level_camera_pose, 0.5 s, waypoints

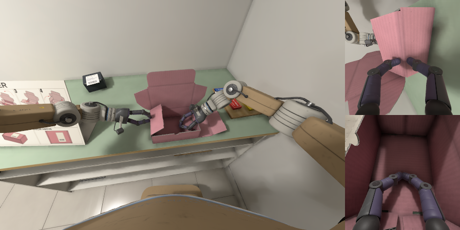R 47 513 346, -72 68 -12, -17 0 99, 0, tips 0 -7 144, 0 4 145. L -114 445 339, 88 43 19, -43 90 -1, 12, tips 0 17 143, 0 -12 142. Base. Head -2 51. Camera 530, 0 78 63, 100 0 0
R512628337428568488483500599000t500500500i500500500 L471611335588543519457590499012t500500500i500500500 B500500500 E500500

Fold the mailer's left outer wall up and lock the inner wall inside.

R512631336428568488484500599000t500515493i500477487 L475615334555580525418557499039t500508503i500481506
